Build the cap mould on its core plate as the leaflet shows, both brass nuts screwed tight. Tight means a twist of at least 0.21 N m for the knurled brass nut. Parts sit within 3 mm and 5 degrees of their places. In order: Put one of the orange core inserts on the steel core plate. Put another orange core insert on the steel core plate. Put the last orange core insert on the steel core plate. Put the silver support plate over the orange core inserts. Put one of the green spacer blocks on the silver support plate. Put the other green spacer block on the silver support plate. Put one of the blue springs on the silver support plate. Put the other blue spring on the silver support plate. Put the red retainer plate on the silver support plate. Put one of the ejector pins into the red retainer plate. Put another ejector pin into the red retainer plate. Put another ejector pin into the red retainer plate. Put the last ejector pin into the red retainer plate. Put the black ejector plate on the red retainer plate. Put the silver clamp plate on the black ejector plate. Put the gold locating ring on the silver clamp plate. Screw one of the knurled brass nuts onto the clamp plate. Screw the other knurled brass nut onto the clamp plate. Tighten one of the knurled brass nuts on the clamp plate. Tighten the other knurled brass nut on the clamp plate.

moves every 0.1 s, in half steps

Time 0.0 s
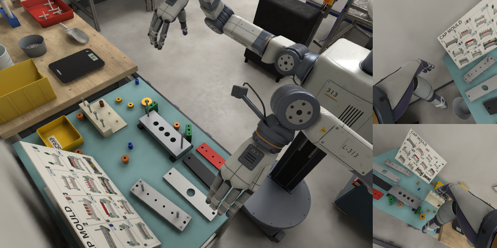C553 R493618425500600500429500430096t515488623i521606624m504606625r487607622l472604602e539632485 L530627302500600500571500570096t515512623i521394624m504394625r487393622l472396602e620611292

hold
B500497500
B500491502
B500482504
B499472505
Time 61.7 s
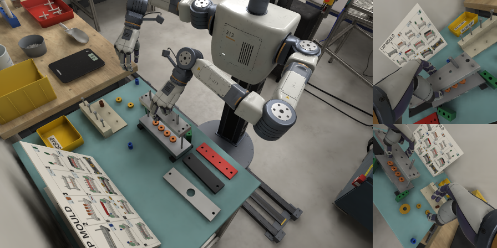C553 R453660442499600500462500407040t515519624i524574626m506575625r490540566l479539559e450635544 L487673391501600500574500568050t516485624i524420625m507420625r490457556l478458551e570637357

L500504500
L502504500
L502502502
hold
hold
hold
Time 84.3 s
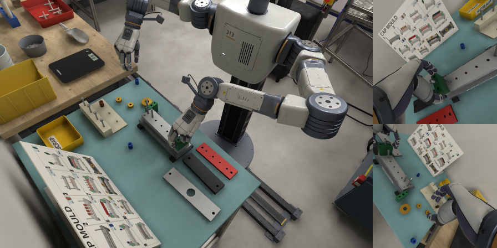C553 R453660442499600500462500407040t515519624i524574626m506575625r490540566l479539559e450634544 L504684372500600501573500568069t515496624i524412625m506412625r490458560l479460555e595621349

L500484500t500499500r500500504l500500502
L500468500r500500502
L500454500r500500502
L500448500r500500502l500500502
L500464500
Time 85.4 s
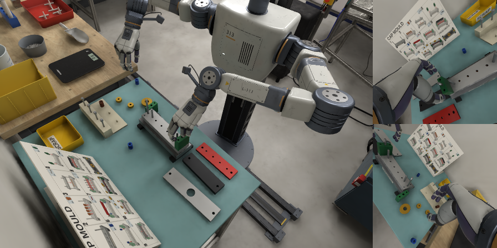C553 R453660442499600500462500407040t515519624i524574626m506575625r490540566l479539559e450634544 L504674372500600501573500568068t515495624i523412625m506412625r490460566l479461559e597616349

B503515466
B503521450
B503526439
B502529434
B501529433
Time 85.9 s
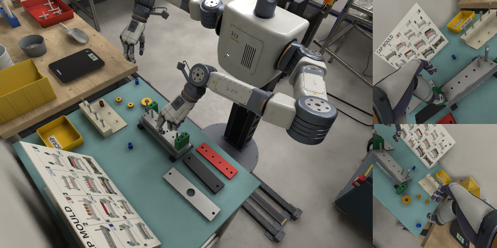C553 R456660457499600500446500416040t515519624i524574626m506575625r490540566l479539559e472634558 L494674379500600501585499553068t515495624i523412625m506412625r490460566l479461559e581616340

B500526438
B498521450
B498514466
B499507484
hold
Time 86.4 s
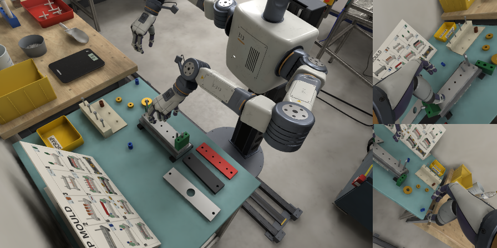C553 R463660471499600500433499426040t515519624i524574626m506575625r490540566l479539559e494634568 L488674388500600501592500539068t515495624i523412625m506412625r490460566l479461559e566616335

hold
hold
hold
hold
R494492499500504500500 L499488504500508500500t500505500i500495500m500495500
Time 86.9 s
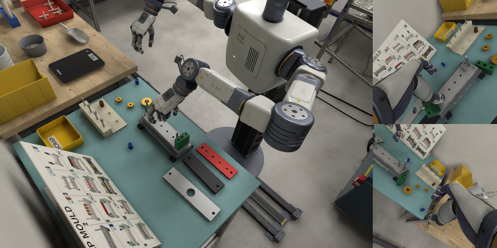C553 R463660471499600500433500425040t515519624i524574626m506575625r490540566l479539559e494634568 L487674388500600501592500539068t515495624i523412625m506412625r490460566l479461559e567616335

R481490498500508500500 L496478509500518500500
R465504497500514500500 L492480512500530500500
R453530498500520500500 L491490514500538500500
R450562496500522500500 L491498516500540500500
R456588497500520500500 L491500518500540500500
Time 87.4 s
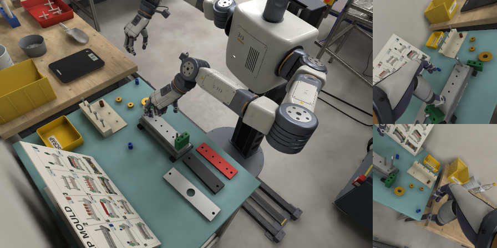C553 R454665470500600500424500435040t515519624i524574626m506575625r490540566l479539559e491636565 L486671391500600501599500514078t515500624i524407625m507407625r490460566l479461559e569617334

R469602498500514500500 L492502520500540500500
R480606500500510500500 L492500520500540500500e502506498
R488602500500506500500 L491500518500540502500e502506498
R494590499 L491500518500540502500
R498570498 L491500516502540500500
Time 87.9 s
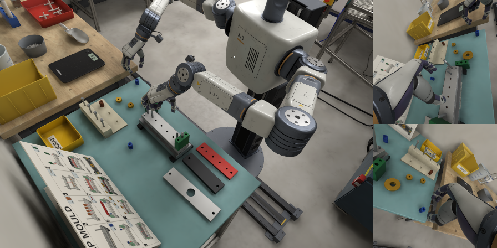C553 R449690470500600500419500441040t515519624i524574626m506575625r490540566l479539559e490640565 L484671396500600500598500479078t515500624i524407625m507407625r490460566l479461559e569619334

R498556500500502502500 L491500518502542500500
R500542500 L490500518500542500500
R500532500 L490500518500540500500
R500518500 L492500520500540500500
L491500518500540500500
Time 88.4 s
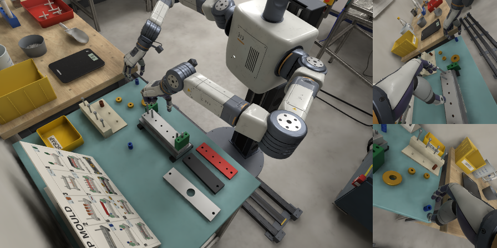C553 R448700470500600500419500442040t515519624i524574626m506575625r490540566l479539559e490642564 L481671400501600500584500446078t515500624i524407625m507407625r490460566l479461559e565624335

L491500518500542500500
L491500518500540500500e474520513
L491502518500540502500e473516516
L491500518500540500500
L491500518500540500500
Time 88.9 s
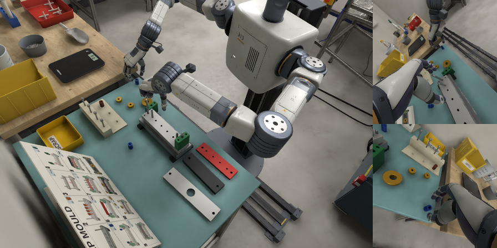C553 R448700470499600500419500442040t515519624i524574626m506575625r490540566l479539559e490642564 L479671405501600500560500420078t515500624i524407625m507407625r490460566l479461559e558629338

L491500518500540500500
L491502518500542500500
L491500518500540500500
L491500518500540500500
L491500518500540500500
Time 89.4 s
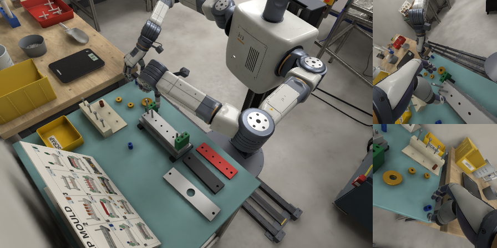C553 R448700470499600500419500442040t515519624i524574626m506575625r490540566l479539559e490642564 L477671410501600500528500404078t515500624i524407625m507407625r490460566l479461559e550633345

L490500518500540500500e465502536
L490502520500540500500
L492502520500542500500
L492502520500542500500
L491502518500540500500
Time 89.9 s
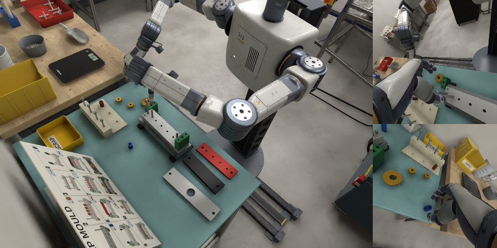C553 R448700470499600500419500442040t515519624i524574626m506575625r490540566l479539559e490641564 L475671415500600500492500400078t515500624i524407625m507407625r490460566l479461559e541635355

L490504518500540500500
L491506518500540500500
Re500500500 L491506518500540500500e468490554
L491508518500540500500e472478553
L490512518498540500500e471478559
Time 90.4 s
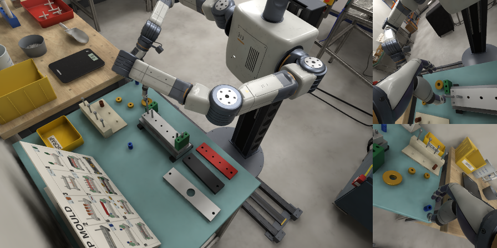C553 R448700470500600500419500442040t515519624i524574626m506575625r490540566l479539559e490641564 L473673419500600501457501410078t515500624i524407625m507407625r490460566l479461559e532633368

L491520518498540500500
L491530518500538500500
L494554511500526500500
R500500500 L497572507500514500500
L500570500
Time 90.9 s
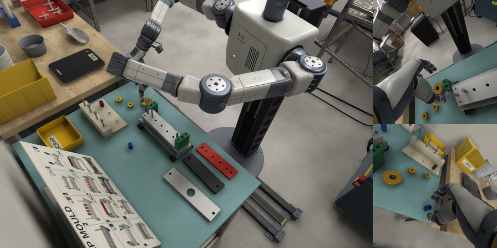C553 R448700470500600500419500442040t515519624i524574626m506575625r490540566l479539559e490641564 L471681423500600500436500424078t515500624i524407625m507407625r490460566l479461559e527637380

L500558500
L500542500
L500532500
L500516500
L500506500
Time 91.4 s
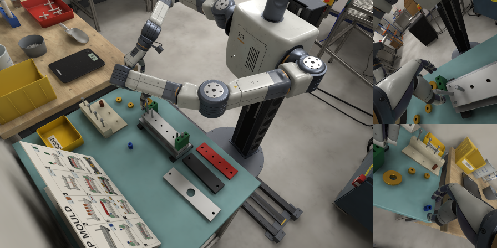C553 R448700470499600500419500442040t515519624i524574626m506575625r490540566l479539559e490641564 L471693423500600500435500424078t515500624i524407625m507407625r490460566l479461559e527643381

hold
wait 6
L498500500
hold
L498500500
hold
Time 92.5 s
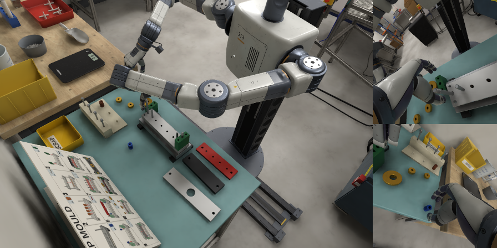C553 R448700470499600500419500442040t515519624i524574626m506575625r490540566l479539559e490641564 L471693423500600500435500424078t515500624i524407625m507407625r490460566l479461559e527643381

hold
L500512500t500495500i500505500m500505500e500500500
L500526500e502502500
L500530500i500505500m500505500e500508502
L500524500t500496500i500505500m500505500e499514504
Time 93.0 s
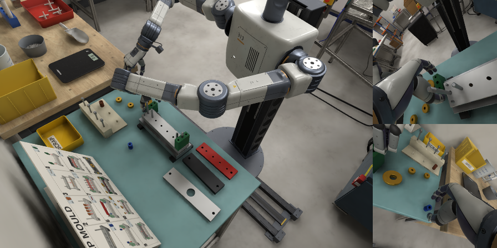C553 R448700470499600500419500442040t515519624i524574626m506575625r490540566l479539559e490642564 L471698423500600500435500424068t515495624i523412625m506412625r490460566l479461559e527643382

L500520500t500496500i500505500m500505500
L500516500t500496500i500505500m500505500
Lt500496500i500505500m500505500
Lt500496500i500505500m500505500
Lt500496500i500505500m500505500
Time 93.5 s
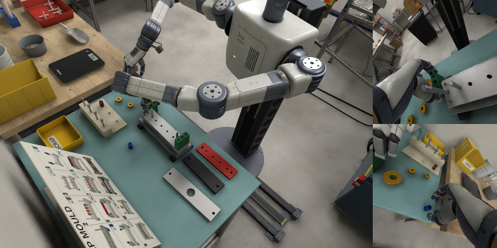C553 R448700470499600500419500442040t515519624i524574626m506575625r490540566l479539559e490641564 L471701423500600500435500424055t515490624i523420625m506420625r490460566l479461559e527646382

Lt500496500i500505500m500505500
Lt500497500i500501500m500501500
Lt500490499i500503499m500503499r500500498l500500498
Lt501483498i500506499m500506498r500500497
Lt501482498i499508499m500508498l500500497
Lt501482498i499510499m500510498r500500497
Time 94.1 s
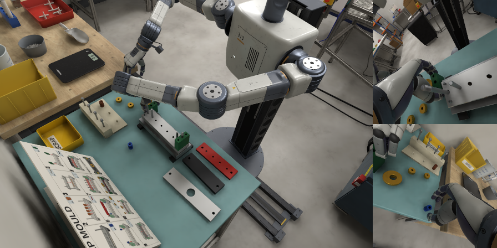C553 R448700470500600500419500442040t515519624i524574626m506575625r490540566l479539559e490641564 L471701423500600500435500424051t515487624i524421625m507421625r490460564l479461557e527646382

Lr500500497l501499498
Lr500500497l501499498
Lr500500497l501499498
hold
L500498500t501481497m499509498r500499497l500500498
L500486500
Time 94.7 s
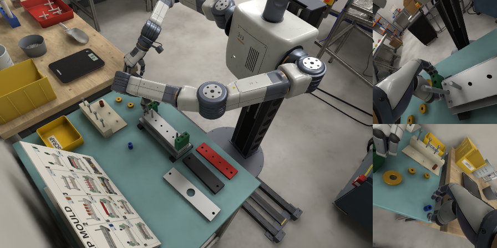C553 R448700470499600500419500442040t515519624i524574626m506575625r490540566l479539559e490641564 L471700423500600500435500424051t515488624i524422625m506422625r490460559l479459553e527646382

L500470500r500499498l500500498
L500454500
L500440500r499499498
L500418500498498500500l500499499
L500402500498496500500e500446490
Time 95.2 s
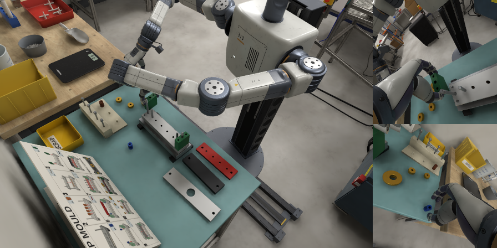C553 R448700470500600500419500442040t515519624i524574626m506575625r490540566l479539559e490641564 L471685423500600500435500424051t515487624i523422625m506422625r490458556l479459551e527640381

L502396498500486500500e505438483
L501402496500474500500r500498499e511434473
L499420494500464500500e519446463
L499444494500462500500e521462461
L499464494502460500500
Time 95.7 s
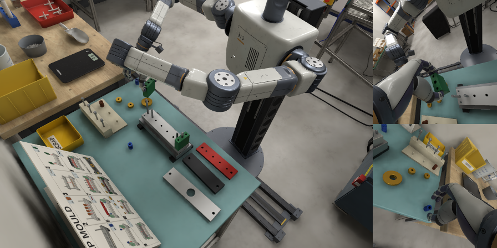C553 R448700470499600500419500442040t515519624i524574626m506575625r490540566l479539559e490641564 L471665422500600499457499410051t515487624i523422625m506422625r490457556l478458551e530626374

L499474494502460500500
L499480494500460500500
L501484494500460500500
L501488494500458502500
L499492494500460502500
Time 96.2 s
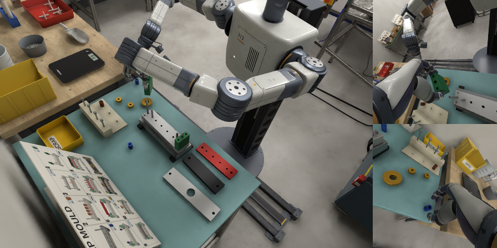C553 R448700470500600500419500442040t515519624i524574626m506575625r490540566l479539559e490642564 L470661420500600499492499400051t515487624i523422625m506422625r490457556l478458551e536623363

L499494494500460500500
L499496494502460500500
L499496496502460500500
L499498494500460500500
L501498494500460500500
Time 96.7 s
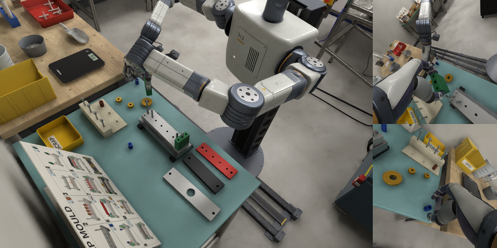C553 R448700470500600500419500442040t515519624i524574626m506575625r490540566l479539559e490642564 L470661419500600500524500403051t515487624i523422625m506422625r490457556l478458551e542621355

L501500494500458502500
L501498496500460502500e525470481
L499498494500460500500
L499498494500460500500
L499500496500460500500
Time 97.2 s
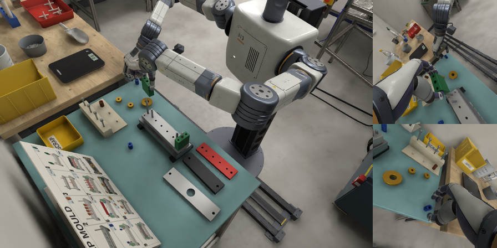C553 R448700470500600500419500442040t515519624i524574626m506575625r490540566l479539559e490642564 L470661417500600500559500419051t515487624i523422625m506422625r490457556l478458551e548615350

L499498494500460500500
L499498494500458500500e519454502
L501498494500458500500
L501498496500460500500
L499500494500460500500
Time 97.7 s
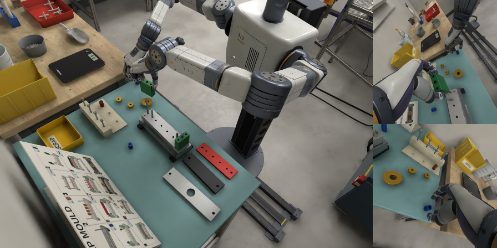C553 R448700470499600500419500442040t515519624i524574626m506575625r490540566l479539559e490642564 L470661416500600500584500446051t515487624i523422625m506422625r490457556l478458551e553604350

L499500494498460500500
L499498494498460500500e510446527
L499498496500460500500
L499498496500458502500
L501500496500458500500
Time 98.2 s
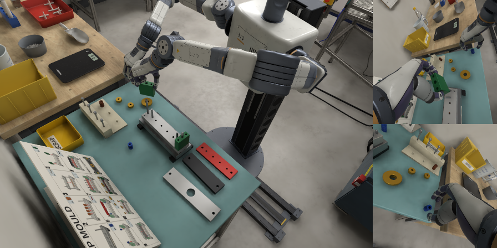C553 R448700470499600500419500442040t515519624i524574626m506575625r490540566l479539559e490642564 L469661415499600500598501479051t515487624i523422625m506422625r490457556l478458551e555592357

L499498494500458500500
L499498494500460500500e498464539
L499498494500460500500
L499498494500458500500e492480532
L499500496500458500500
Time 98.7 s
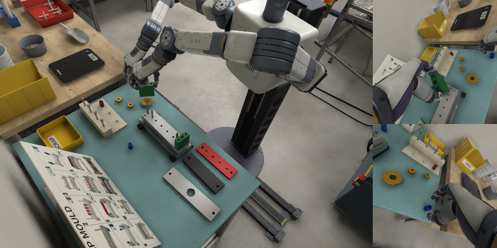C553 R448700470500600500419500442040t515519624i524574626m506575625r490540566l479539559e490642564 L469660413500600500599500511051t515487624i523422625m506422625r490457556l478458551e554585365

L499500494500460500500
L499498494498460500500e486492530
L499498494498460500500e481506518
L499500496500458500500
L499500494500458500500
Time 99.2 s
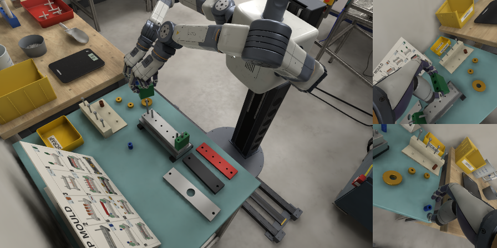C553 R448700470499600500419500442040t515519624i524574626m506575625r490540566l479539559e490642564 L469661411499600500587501549051t515487624i523422625m506422625r490457556l478458551e551584371

L499498494500460500500
L501500496500462500500e482506522
L500506498500472500500e481516508
L500514498500484498500
hold
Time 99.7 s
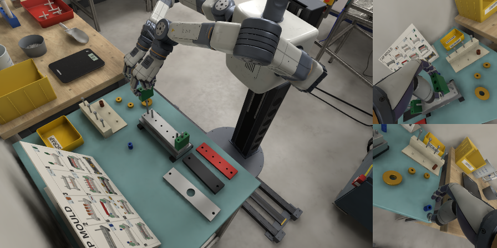C553 R448700470499600500419500442040t515519624i524574626m506575625r490540566l479539559e490641564 L469662411500600500573500569051t515487624i523422625m506422625r490457556l478458551e547586376

hold
hold
hold
hold
L500500500
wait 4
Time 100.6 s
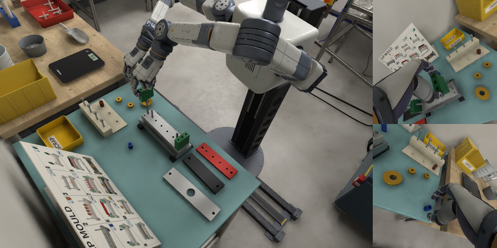C553 R448700470499600500419500442040t515519624i524574626m506575625r490540566l479539559e490641564 L469663411500600500573500569051t515487624i523422625m506422625r490457556l478458551e546586376

L500502498500500502500
L500506498
L500506498
L500506498
L500506500
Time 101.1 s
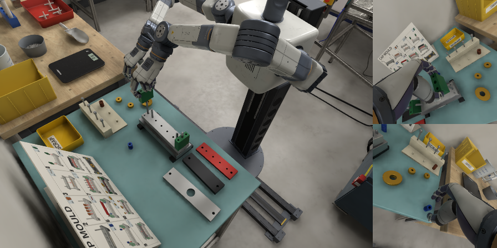C553 R448700470499600500419500442040t515519624i524574626m506575625r490540566l479539559e490641564 L468664410499600500573501569051t515487624i523422625m506422625r490457556l478458551e546587376

L500506500e496510493
L500506500e496514489
L500506500e495516487
L500504500
hold
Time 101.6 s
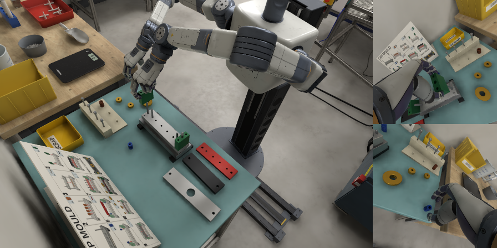C553 R448700470499600500419500442040t515519624i524574626m506575625r490540566l479539559e490641564 L468666410499600500573501569051t515487624i523422625m506422625r490457556l478458551e545589374

hold
hold
L500504500
L500512500
L500516500
L500516500
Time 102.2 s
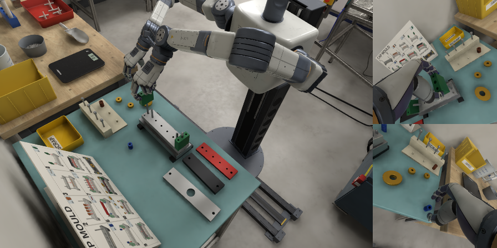C553 R448700470499600500419500442040t515519624i524574626m506575625r490540566l479539559e490641564 L468668410499600500573501569051t515487624i523422625m506422625r490457556l478458551e544590374

L500514500
L502510500
L502506500
hold
hold
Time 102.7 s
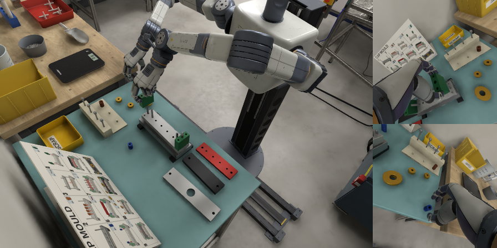C553 R448700470499600500419500442040t515519624i524574626m506575625r490540566l479539559e490641564 L469670410499600500573501569051t515487624i523422625m506422625r490457556l478458551e543592373

hold
L500514500500502500500e494516491
L500530500e488534482
L500542500
L500542500
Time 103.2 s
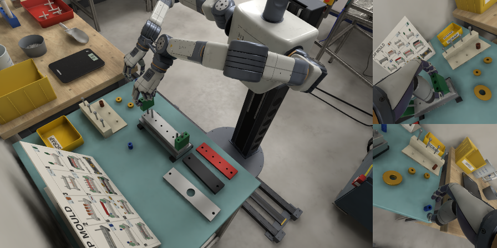C553 R448700470500600500419500442040t515519624i524574626m506575625r490540566l479539559e490641564 L468677410499600500573501568051t515487624i523422625m506422625r490457556l478458551e542597371

L500536502
L500528502e490528492
L500522500e491530488
L500518498t500482498m500509498e493528487
L500512500
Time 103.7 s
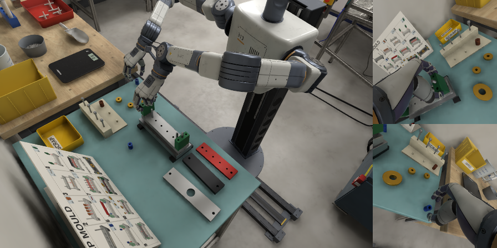C553 R448700470499600500419500442040t515519624i524574626m506575625r490540566l479539559e490641564 L468683410499600500573501568051t515487624i523422625m506422625r490457556l478458551e539603369

L500508500
L500506500
L500508500
L500508500
L500506500
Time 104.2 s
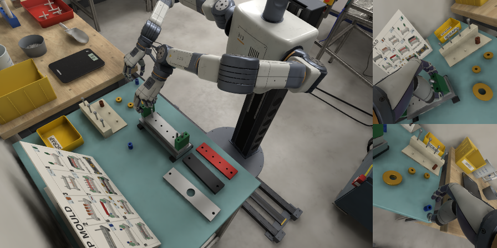C553 R448700470499600500419500442040t515519624i524574626m506575625r490540566l479539559e490641564 L468685410499600500573501568051t514488624i523422625m506422625r490457556l478458551e538605369

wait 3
L500500500t501490499i499505499m500505499
Lt501500500i500501500m500501500
Lt500502500i500498500m500498500
Lt500504500i500496500m500496500
Lt500507500i500490500m500490500r500501502l500501502
Lt500507500r500504503l501503503
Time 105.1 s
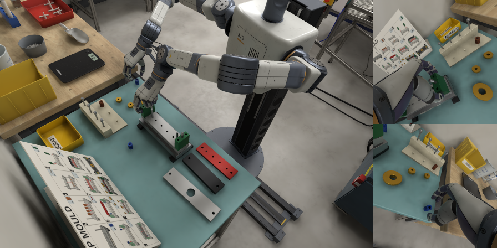C553 R448700470499600500419500442040t515519624i524574626m506575625r490540566l479539559e490641564 L468686410499600500573501568060t514492624i523417625m506417625r490457556l478459551e538605369

Lt500503500m500495500r500501505l501502505
Li500499500r500501503l500501503
L500496500r500500506l500500502
L500486500r500501505l500500502
L500476500t501499500
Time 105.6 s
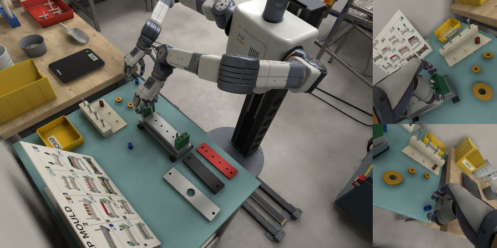C553 R448700470499600500419500442040t515519624i524574626m506575625r490540566l479539559e490641564 L468684410499600500573501568069t514496624i523412625m506412625r490460564l478461556e538605369

L502470500r500500502l500500502
L502474500
Lr500500501l500500502
hold
Ll501500501
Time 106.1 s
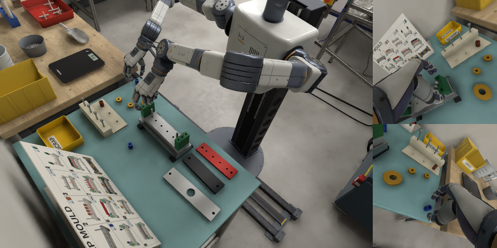C553 R448700470499600500419500442040t515519624i524574626m506575625r490540566l479539559e490641564 L469680410499600500573501568068t515495624i523412625m506412625r490460566l478461559e540603369

hold
L500496500t500494500i500506500m500506500
L500480498t500488500i500512500m500512500
L496462493500498500500t500488500i500512500m500512500
L486454472500496500500t500499500i500501500m500501500
L477458448500494500500t500494499i500503499m500503499r500500499l500500499e517484484
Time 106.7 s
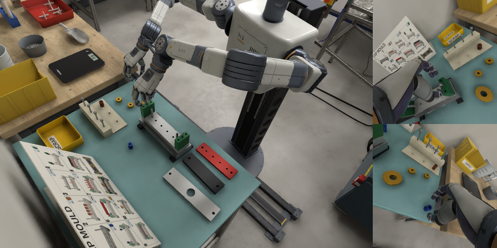C553 R448700470499600500419500442040t515519624i524574626m506575625r490540566l479539559e490641564 L467674408499600500573501569046t515484624i523423625m506423625r490460566l479461559e541600368

L468480423500490500500t500497500i500503500m500503500r499500500l500500501e516498478
L460502406500488500500r499500500e511514473
L458528407500490500500t500497500m500502500r500499500l500500501e501532475
L461544410500490500500t500490499i500505500m500505499r501499498l500500498e494540479
L469566427500492500500t499500500i501500500m499500500r501500500l501500500e489548484
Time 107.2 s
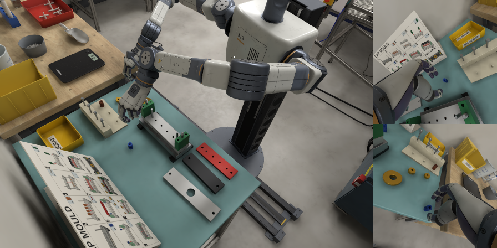C553 R448700470499600500419500442040t515519624i524574626m506575625r490540566l479539559e490642564 L458675387500600500566500575037t515479624i523427625m506426625r490459566l478461560e543605362

L475580440500492500500t500502500i500499500m500499500e485552489
L484582462l500500501e485550495
L490574480e486556493
L494562491e490558490
L497548495
